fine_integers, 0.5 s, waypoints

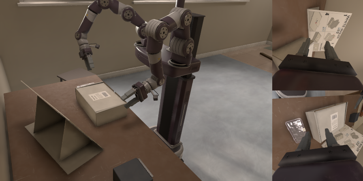R 451 -219 184, -2 61 -79, -4 79 61, 50. L 431 219 160, 93 4 -37, 37 1 93, 50. Base. Camera 859 954 725, -48 -72 -50, -85 53 5
45147,-21932,18394,607,-29688,-10147,4971,43105,21856,15989,14569,15187,10327,5049,0,0,0

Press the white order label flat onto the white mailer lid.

done
